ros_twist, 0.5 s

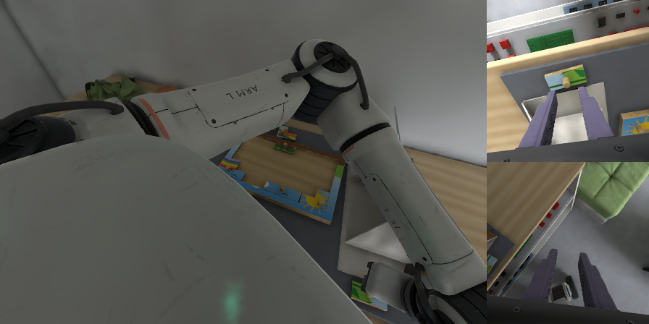R 360 -271 305, 22 -12 -97, -49 -87 0, 34. L 408 12 70, 32 17 -93, -46 89 1, 35. Base. Head 55 47. Camera 116 65 572, 39 56 -73, 82 -57 0

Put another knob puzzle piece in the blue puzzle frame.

right_twist: {linear: {x: 0.000, y: 0.000, z: 0.000}, angular: {x: 0.00, y: 0.00, z: 0.00}}
right_gripper: {position: 0.034}
left_twist: {linear: {x: 0.004, y: 0.001, z: -0.022}, angular: {x: 0.00, y: 0.00, z: 0.00}}
left_gripper: {position: 0.035}
cmd_vel: {linear: {x: 0.000, y: 0.000}, angular: {z: 0.000}}
head: {pan: 0.00, tilt: 0.00}
